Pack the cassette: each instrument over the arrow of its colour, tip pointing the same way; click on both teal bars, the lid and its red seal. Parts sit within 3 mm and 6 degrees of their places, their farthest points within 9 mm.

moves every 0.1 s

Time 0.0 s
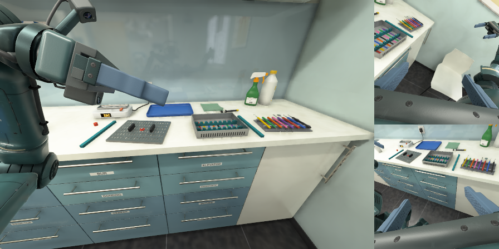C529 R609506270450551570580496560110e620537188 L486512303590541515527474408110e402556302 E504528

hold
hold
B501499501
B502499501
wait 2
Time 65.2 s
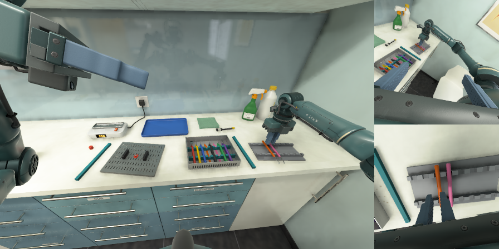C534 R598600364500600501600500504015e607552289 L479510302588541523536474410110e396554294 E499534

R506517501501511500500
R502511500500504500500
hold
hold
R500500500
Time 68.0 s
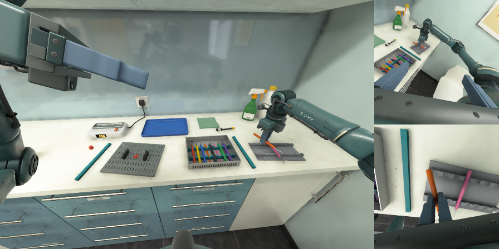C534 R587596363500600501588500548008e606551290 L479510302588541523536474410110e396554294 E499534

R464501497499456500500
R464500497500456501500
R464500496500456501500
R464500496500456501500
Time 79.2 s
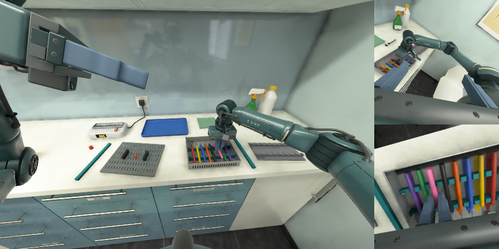C534 R535605357500600500400500492008e586553303 L479510302588541523536474410110e396554294 E499534

hold
R500506500
R500512500
R500516500
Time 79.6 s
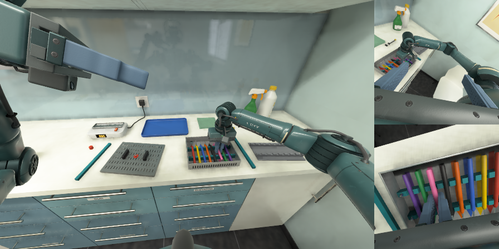C534 R534608357500600500400500493008e586554303 L479510302588541523536474410110e396554294 E499534

R500514500
R500509500
hold
hold
hold
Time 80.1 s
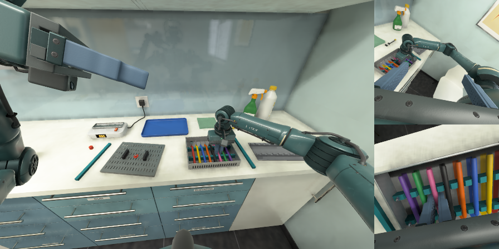C534 R535611358500600500400500493008e586556303 L479510302588541523536474410110e396554294 E499534

R500500500500500500510
R500500500500500500507
hold
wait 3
R500495500
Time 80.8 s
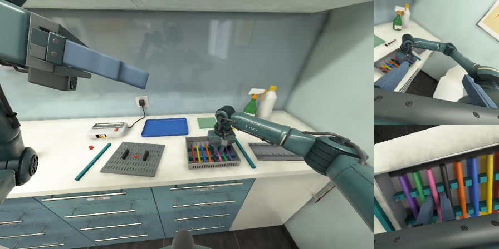C534 R535611358500600500400500493015e586556303 L479510302588541523536474410110e396554294 E499534

R500485500
R502476501499504500500
R504472501498511501500
R507475503496521502500
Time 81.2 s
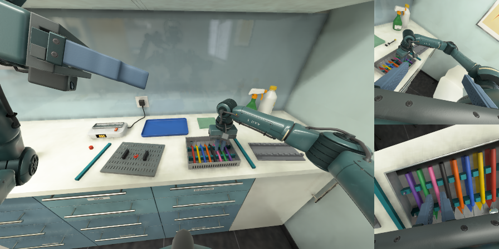C534 R535603358499600499400499500015e587552303 L479510302588541523536474410110e396554294 E499534

R510482504494531502500
R512490505493537503500
R512495506493540503500
R513497506493541504500
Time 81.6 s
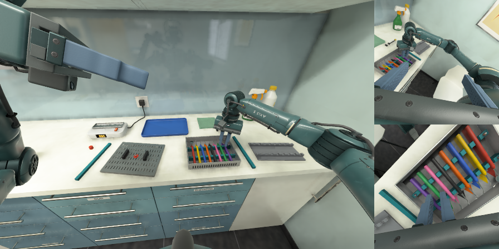C534 R540597360492599492412497548015e587551303 L479510302588541523536474410110e396554294 E499534

R512498506493541505500
R512498507495542506500
R512498508496542506500
R512498509497541507500
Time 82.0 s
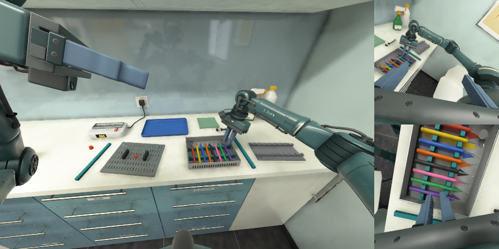C534 R545596363478597493454497589015e591552301 L479510302588541523536474410110e396554294 E499534

R513498509497541508500
R513498510499541508500
R513497511500542508500
R513498511501542508500
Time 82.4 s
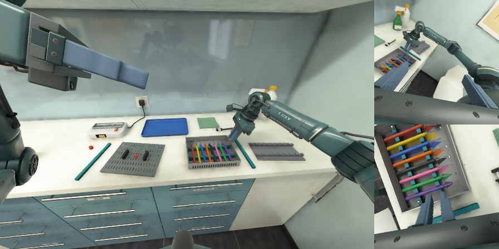C534 R550595367466594507513497599015e599554295 L479510302588541523536474410110e396554294 E499534

R514497511503541508500
R515498511504541507500
R516497512505542507500
R516498512506541506500
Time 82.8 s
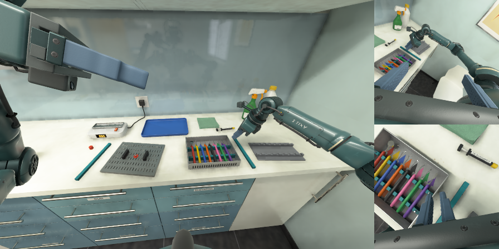C534 R557594371468589532566497575015e607556287 L479510302588541523536474410110e396554294 E499534

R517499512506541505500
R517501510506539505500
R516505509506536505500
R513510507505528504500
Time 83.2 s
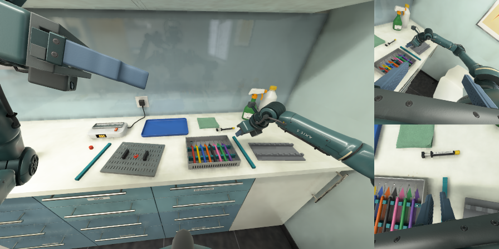C534 R564594376485583553596498529015e611558283 L479510302588541523536474410110e396554294 E499534

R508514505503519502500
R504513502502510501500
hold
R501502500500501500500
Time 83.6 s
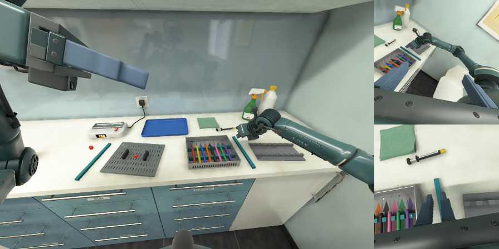C534 R566599377493581558599500512015e611560282 L479510302588541523536474410110e396554294 E499534

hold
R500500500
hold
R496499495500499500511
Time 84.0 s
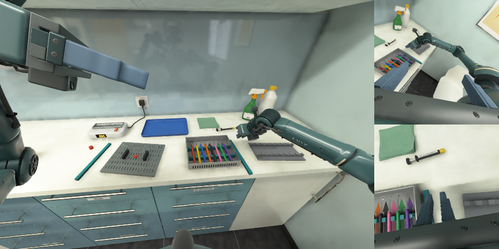C534 R566599377494581558599500511015e611560283 L479510302588541523536474410110e396554294 E499534

R487497486
R482497481499499500500
R483500481499499500500
R488503487
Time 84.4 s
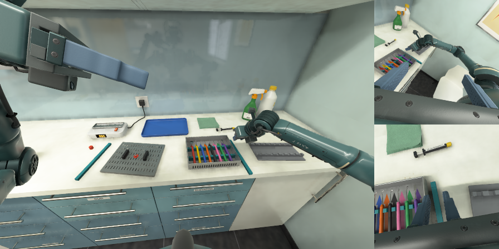C534 R560598371493582557599500513026e612560282 L479510302588541523536474410110e396554294 E499534

hold
hold
hold
hold
R500508500
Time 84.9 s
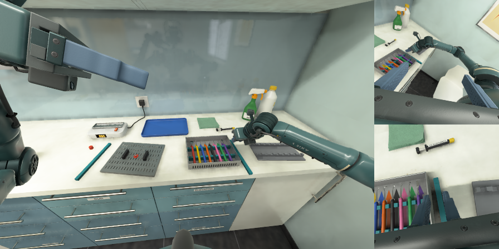C534 R559599369493582557599500513026e612560281 L479510302588541523536474410110e396554294 E499534

R501516499
R501524498
R501524499
R502529499
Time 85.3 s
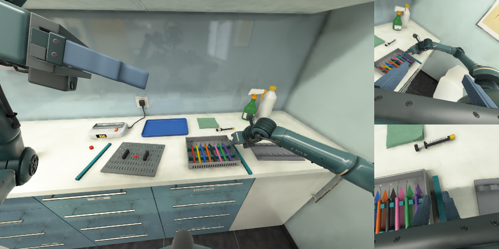C534 R559603370492580559599501513026e612563281 L479510302588540523536474410110e396555295 E499534

R502533499
R501532499
hold
hold
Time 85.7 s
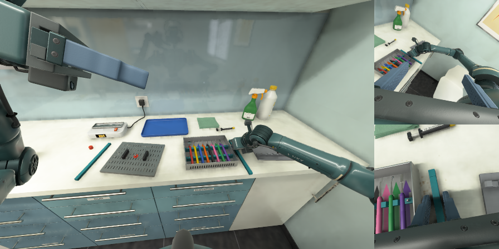C534 R559611369492582557599500513026e611565280 L479510302588541523536474410110e396554294 E499534

hold
hold
R500499500500500500474
hold
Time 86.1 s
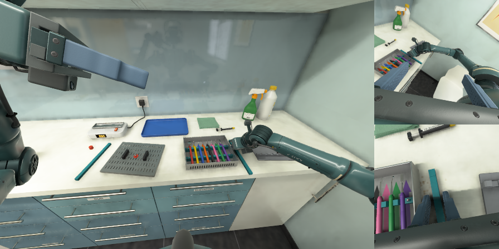C534 R559611369493582557599500513024e611565280 L479510302588541523536474410110e396554294 E499534

R500500500
hold
hold
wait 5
R500499500
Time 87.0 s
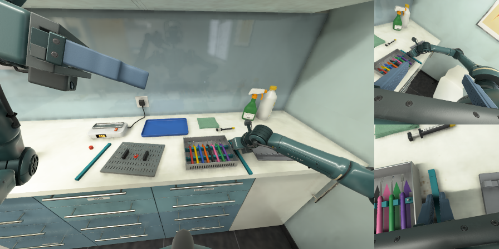C534 R559611369493582557599500513013e611565280 L479510302588541523536474410110e396554294 E499534

R500490500
R500478500
R499467500500499500500
R496464500500496500500
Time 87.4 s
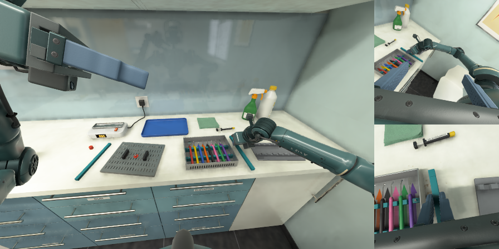C534 R559602369492582557599500514013e612563280 L479510302588541523536474410110e396554294 E499534

R487470501500488500500
R477480500500479500500
R467490500500471500500
R461496499500465500500
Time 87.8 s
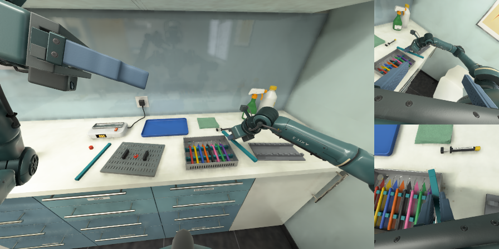C534 R548594369475582551589500545013e611560283 L479510302588541523536474410110e396554294 E499534

R458499498500462500500
R459500497500462500500
R460499497500462500500
R460499496500462500500
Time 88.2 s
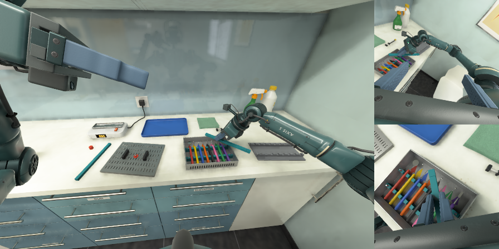C534 R531594368452582530553500585013e603561290 L479510302588541523536474410110e396554294 E499534

R461500496500461501500
R463501496501463501500
R467504496501466500500
R472508496501471500500
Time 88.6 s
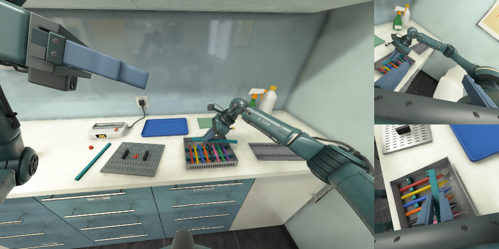C534 R516595366443582504505499600013e589561300 L479510302588541523536474410110e396554294 E499534

R482513497500481500500
R492517499500491500500
R498512500
hold
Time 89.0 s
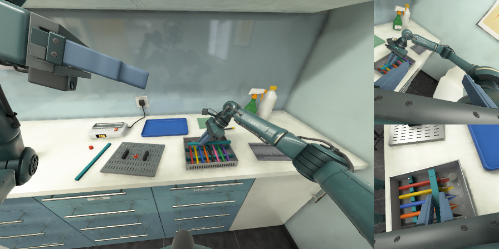C534 R513600366443582496493500600013e582562303 L479510302588541523536474410110e396554294 E499534

R500500500
hold
R500500500
R495503499
R490506498500499500500
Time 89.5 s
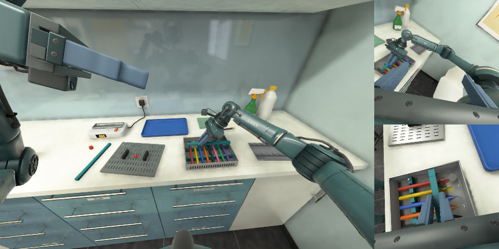C534 R512601365443582496493499600013e581563303 L479510302588541523536474410110e396554294 E499534

R491510498
R496511499
R500512500
R500513500
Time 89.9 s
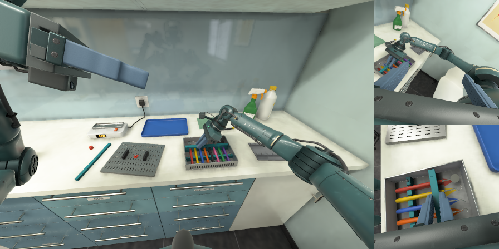C534 R510605365443582496492499600013e580564303 L479510302588541523536474410110e396554294 E499534

R499514500
R499515500
R499516500
R499515500
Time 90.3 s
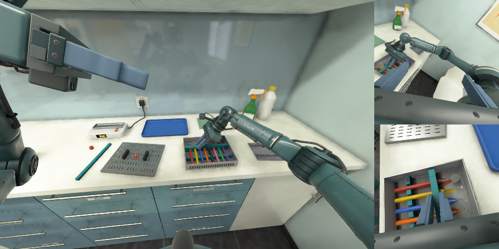C534 R510606366442582496492499600013e579565303 L479510302588541523536474410110e396555295 E499534

R499509500
R499503500
R499502500
hold
hold
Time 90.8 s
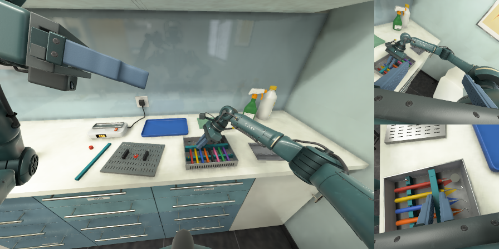C534 R510605365442582496492499600013e580565303 L479510302588541523536474410110e396554294 E499534

R500500500500500500500
hold
hold
hold
R500500500500500500517 L493507505499498501460
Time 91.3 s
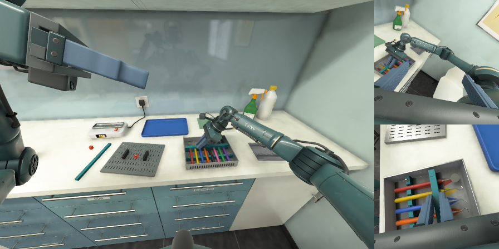C534 R510605365442582496492499600013e580565302 L479510302588541523536474410110e396554294 E499534

L485515511499495503460
L474525519498491505460
R500499500 L467532524497489506460
R499491500500500499500 L462538528497488507460
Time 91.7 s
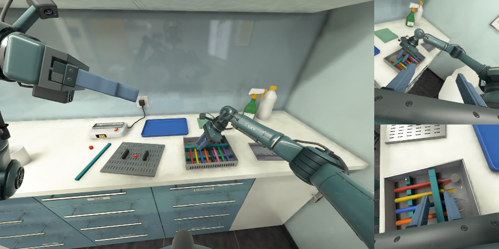C534 R510605365442582496492499600030e580565302 L469519309583546531547473416079e389560287 E499534

R499481500 L460539529497487507460
R502469499500502499500 L459540530496486508460e480518469
R508462498499505500500 L459539529496486508465e484515471
R519464495499511500500 L459539529497487508500
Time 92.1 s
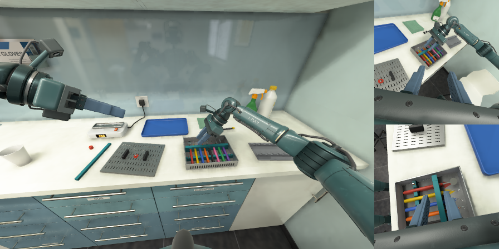C534 R511594364443582498495499600030e583560303 L452535322570556543565475428043e381568274 E499534

R532472492500519500500 L459539529497487508500
R545483488500526499500 L459539529496486508500
R552489486499530499500 L459538529496486508500
R556491485499533500500 L459539529497486507500
